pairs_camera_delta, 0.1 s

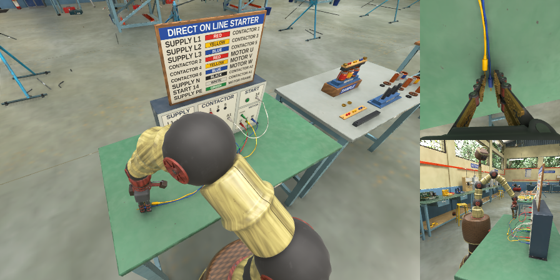R -286 293 798, -16 71 68, 23 70 -68, 21. Base. Head -25 46. Camera 802, 0 -69 -72

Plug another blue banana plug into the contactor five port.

position x=+2 y=+2 z=+2 rotation rx=+0.2 ry=+0.1 rz=-0.1 grip=-14 | base forward=+0 left=+0 turn_left=+0.0
